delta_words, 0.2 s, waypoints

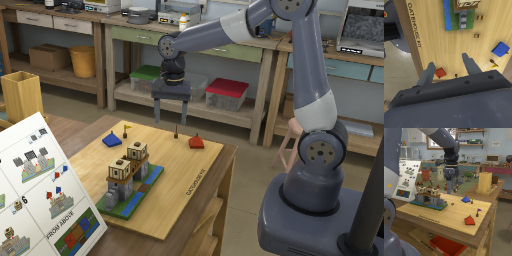R -32 466 979, 0 100 -1, -100 1 8, 67. Base. Camera 622, 3 45 89, 100 -7 0

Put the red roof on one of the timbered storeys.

R right 60 down 40 away 70 ccw 7 B500500500
